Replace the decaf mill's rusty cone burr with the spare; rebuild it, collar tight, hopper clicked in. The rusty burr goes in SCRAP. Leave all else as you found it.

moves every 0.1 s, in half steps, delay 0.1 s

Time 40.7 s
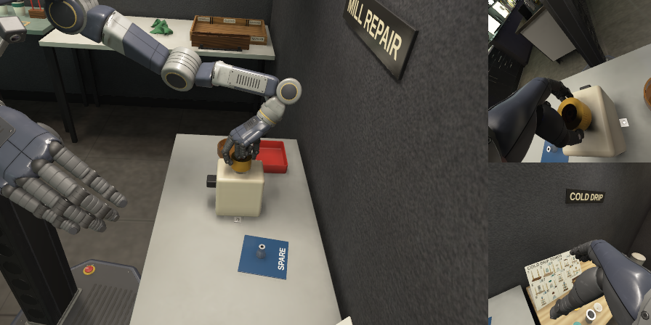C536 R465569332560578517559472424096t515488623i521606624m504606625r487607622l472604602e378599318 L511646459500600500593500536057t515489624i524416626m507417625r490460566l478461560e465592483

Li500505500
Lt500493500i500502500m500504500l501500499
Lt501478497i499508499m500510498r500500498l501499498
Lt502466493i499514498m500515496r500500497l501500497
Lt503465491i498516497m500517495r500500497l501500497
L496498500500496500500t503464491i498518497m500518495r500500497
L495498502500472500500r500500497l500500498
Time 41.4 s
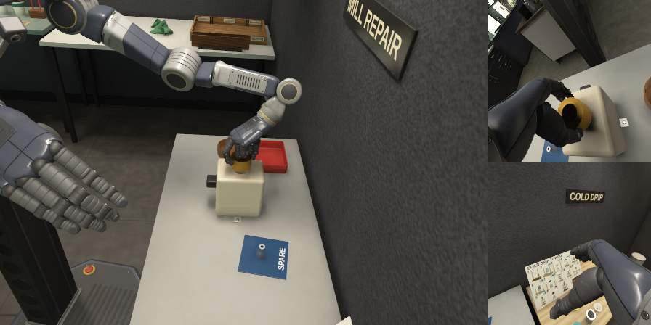C536 R465569332560578517559472424096t515488623i521606624m504606625r487607622l472604602e378599318 L511646459500600500593500536052t515486624i524419625m506419625r490460563l479461557e465593484

L496498503498442499500r500500497l500500498
L497498501498418499500r500500497l500500498
L497498501500404500500
L497498501500398500500t504464491r500499497l500499498
L497498501500396500500
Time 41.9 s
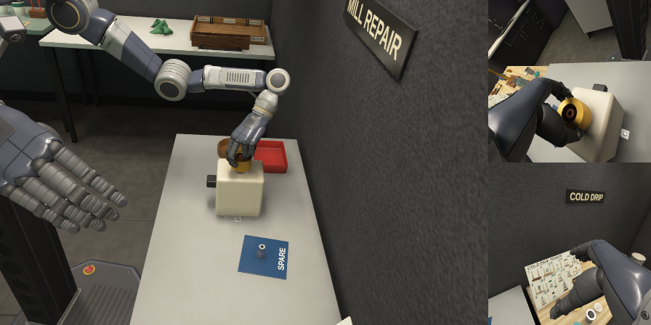C536 R465568333560578517559472424096t515488623i521606624m504606625r487607622l472604602e378599318 L511646459501600500551499586052t515486624i524420625m506420625r491460559l479461554e453610491

L497498501500396500500
L497498501499398502500r499499499l500499499e422560499
L497498501500398500500
L497498501500396500500
L497500501498396499500r500498499l500499499
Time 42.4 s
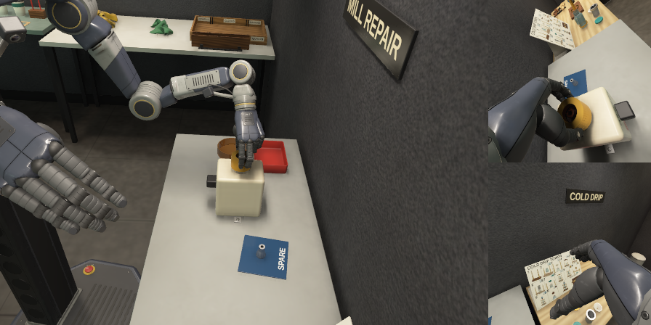C536 R465569332560578517559472424096t515488623i521606624m504606625r487607622l472604602e378599317 L511646459500600501466499594052t515486624i524420625m506420625r490459557l478459552e436624490

L497500501500398500500
L499498502500398500500
L499500502500396500500
L499500502500396500500
L499498502500396500500
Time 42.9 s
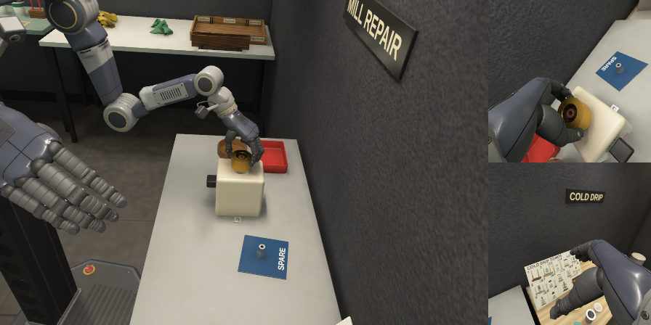C536 R465569332560578517559472424096t515488623i521606624m504606625r487607622l472604602e378599317 L511646459499600500401499515052t515486624i524420625m506420625r490457556l478458551e420631483

L498498504500396500500
L498498504501396498500
L498496504501396498500
L498496504500396500500
L498494504500396500500
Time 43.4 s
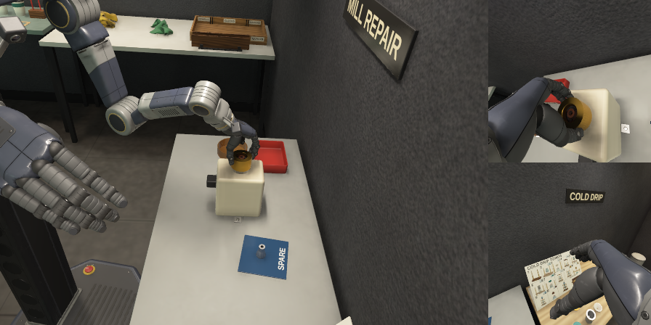C536 R465569332560578517559472424096t515488623i521606624m504606625r487607622l472604602e378599317 L511646459500600500431500427052t516486624i524420625m506420625r490457556l478458551e431625472

L498494504500398500500
L498492504500414500500
L500492504501430498500e535452439
L499492506501436498500e521448421
L497492505501430498500e524432416
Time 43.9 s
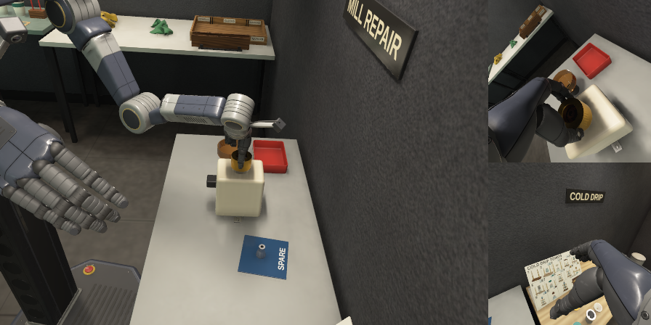C536 R465569332560578517559472424096t515488623i521606624m504606625r487607622l472604602e378599317 L511646459500600500506500400052t515487625i524420625m506420625r490457556l478458551e442613456

L497492505500422500500e538412427
L497492505500422500500e550402449
L497490505503426499500e554406476
L496490503503438499500e550422498
L496490503501464498500e532456507
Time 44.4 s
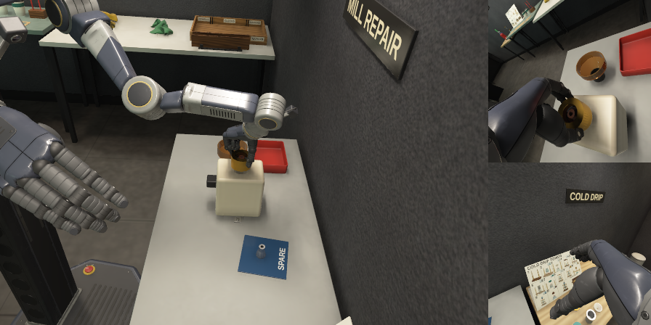C536 R465569332560578517559472424096t515488623i521606624m504606625r487607622l472604602e378599317 L511646459500600500568500427052t516487625i524420625m506420625r490457556l478458551e453590445

L496490503500488500500e513482506
hold
hold
L496494503t502476496i499511499m500511498
L496498503t500494500i500503500m500503500
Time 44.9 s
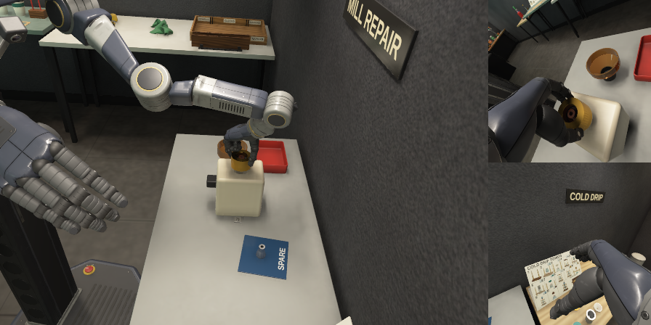C536 R465569332560578517559472424096t515488623i521606624m504606625r487607622l472604602e378599317 L511646459500600500575500434052t516487625i524420626m506420625r490457556l478458551e455589445

Lt500501500i500499500m500499500
Lt500502500i500498500m500498500
L496500503t500503500i500497500m500497500
L496502503500506500500t500506500i500495500m500495500r500501501l500500501
L496502503500530500500t500509499i500492499m500492499r500502504l500502504
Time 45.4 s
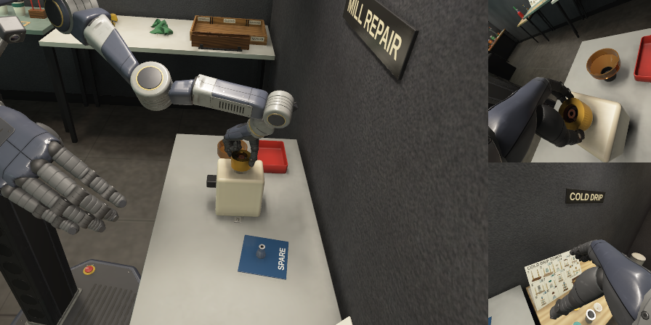C536 R465569332560578517559472424096t515488623i521606624m504606625r487607622l472604602e378599317 L511645459500600500575500434059t516491625i524416626m506417626r490457556l478458551e455588445

L496500503500558500500t500506500i500495500m500495500l500501503
L496500503500580500500t500502500r500501506l501502505
L496500503500596500500l500500503
L497500501500602500500r500501504l500500503e411574492
L499498502500604500500r500501503
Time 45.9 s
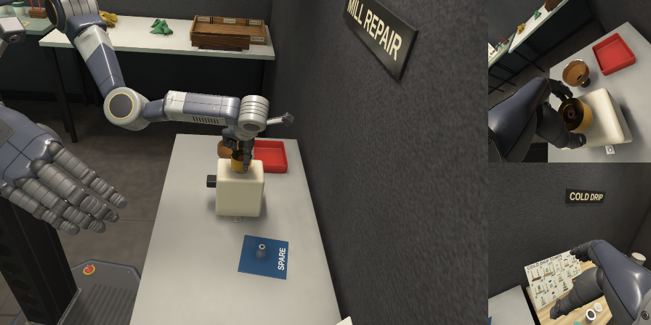C536 R465569332560578517559472424096t515488623i521606624m504606625r487607622l472604602e378599317 L511646459500600500517500402072t515497625i524410626m506410626r490459563l478460557e440602440

L498498504500604500500t500499500r500500502l501500501
L498500504500602500500l501500501
L498500504500602500500r500500501
L498498504500604500500l500501501
L498498504500604500500
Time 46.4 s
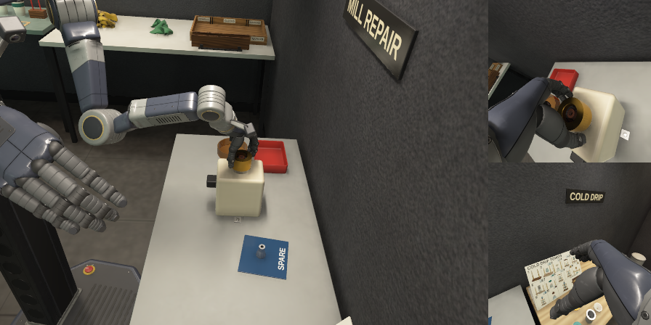C536 R465569332560578517559472424096t515488623i521606624m504606625r487607622l472604602e378599317 L511646459499600500428500430071t515496625i524410626m506411626r490460566l479460558e420620447

L496498503500602500500
L498500504498602499500e496518540
L498500504498604499500
L498500504500602500500
L499500502499602502500
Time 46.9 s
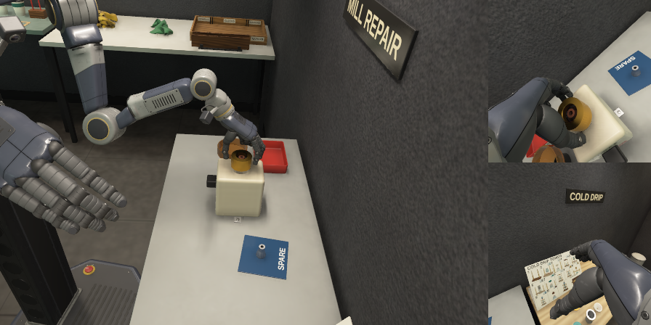C536 R465569332560578517559472424096t515488623i521606624m504606625r487607622l472604602e378599318 L511646459500600501402500520071t515496625i524410626m506411626r490460566l478461559e416627460

L499500502497604501500
L498500504497604501500e581470509
L498498504498604499500
L499498502498604499500
L498498504500604500500
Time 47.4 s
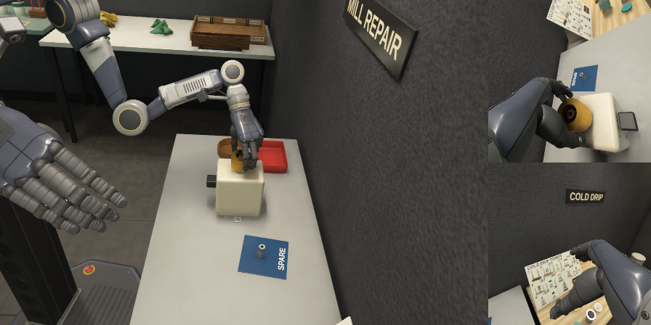C536 R465569332560578517559472424096t515488623i521606624m504606625r487607622l472604602e378599318 L511646458500600500461500592071t515496625i524410626m506411626r490460566l478461559e434622464

L498498504500600500500
L498498504500580500500
L498498504500558500500
L499498502500548500500
L499498502498548499500e531474531
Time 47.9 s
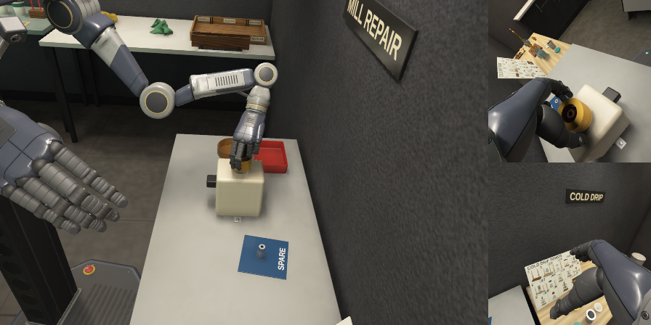C536 R465569332560578517559472424096t515488623i521606624m504606625r487607622l472604602e378599318 L511646459500600500540500592071t515496625i524410626m506411626r490460566l478461559e452609472

L497498501498550499500e532474554
L497500501500552500500e533468559
L498500504500556500500e538456545
L498500504500558500500e539448528
L497500501500562500500e539440512
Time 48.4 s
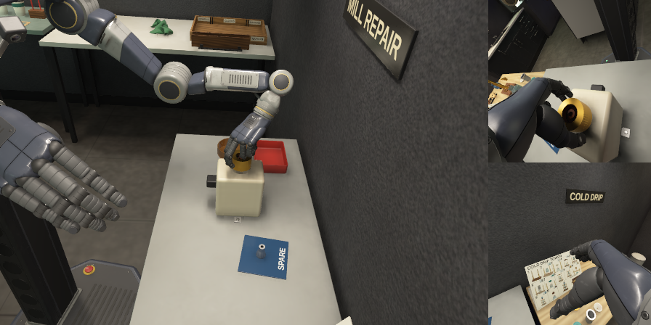C536 R465569333560578517559472424096t515488623i521606624m504606625r487607622l472604602e378599318 L511646459500600500580500560071t515496625i524410626m506411626r490460566l478461559e461600484

L497500501500558500500e534440499
L496498503500536500500
L496498503
hold
hold
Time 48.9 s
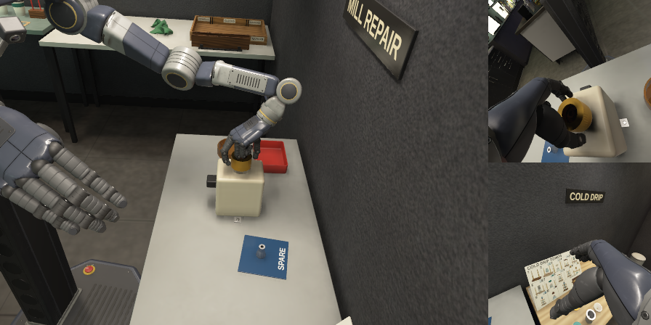C536 R465569332560578517559472424096t515488623i521606624m504606625r487607622l472604602e378599318 L511646459500600500594500535071t515496625i524410626m506411626r490460566l478461559e466592484

Lt500496500i500503500m500505500
hold
Lt500496500i500503500m500505500
Lt499496500i500504500m500505500
Lt499496500m500506500
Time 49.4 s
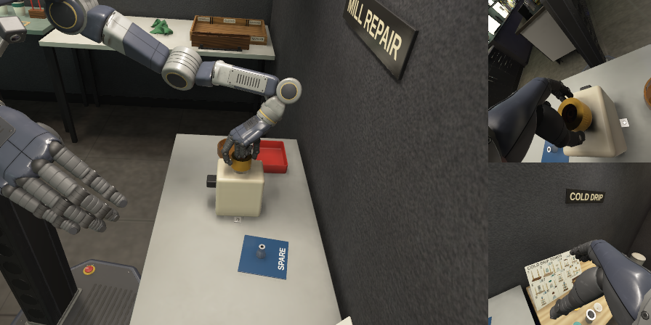C536 R465569332560578517559472424096t515488623i521606624m504606625r487607622l472604602e378599318 L511646459500600500593500536062t516492625i524414626m506416626r490460566l478461559e466592484

Lt500496500i500504500m500506500
Lt500496500i500504500m500501500
Lt500501500i500505500m500500499
Li500505500
Lt501493500i499503500m500505499
Lt501479498i499509499m500512498r500500498l501500498
Lt502467493i498516497m500517496r500500497
L498498504500494500500t503465492i498518497m500518495r500500497l501499497
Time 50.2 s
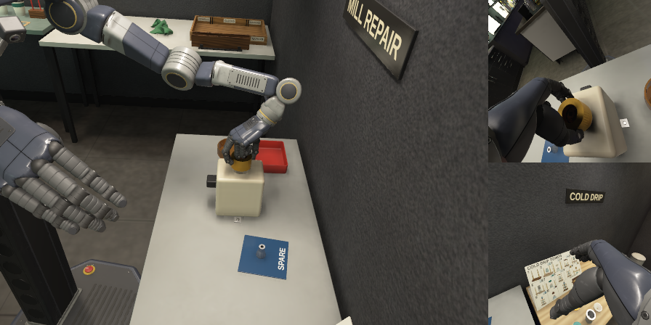C536 R465569332560578517559472424096t515488623i521606624m504606625r487607622l472604602e378599318 L511646459500600500593500536053t515488625i524420626m506420625r490460566l479461559e466592484

L498498504500468500500t503465491i498519497m500519495r500500497
L496498503498440499500r500500497l500500498
L496498503498416499500r500500497l500500498
L496498503500402500500r500500497l500500498
L496498503500398500500
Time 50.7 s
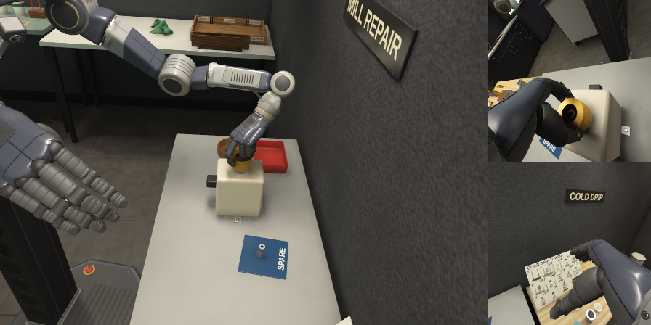C536 R465569332560578517559472424096t515488623i521606624m504606625r487607622l472604602e378599318 L511646459500600500572500570051t515487625i525421626m506421625r490460561l479460555e460602490

L497498501500398500500r500499497l500499498
L499498502500396500500
L499498502500396500500
L496498503500396500500r499499499l500499499
L496498503500398500500
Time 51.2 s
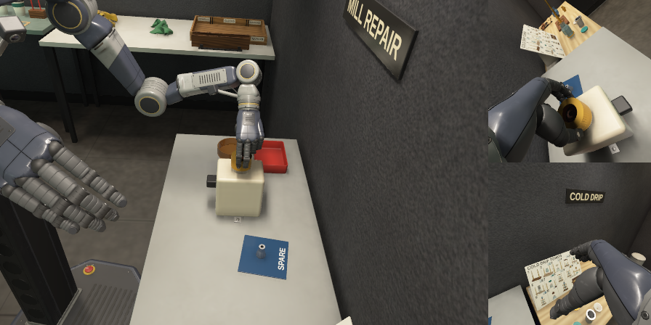C536 R465569332560578517559472424096t515488623i521606624m504606625r487607622l472604602e378599317 L511646459500600500483500599051t514487624i525420626m506420625r490459557l478459552e439621492

L497498501502398501500
L497498501502396501500t504466491i497519496m499520494r500498499
L496500503500396500500
L496500503500398500500
L497498501502398501500
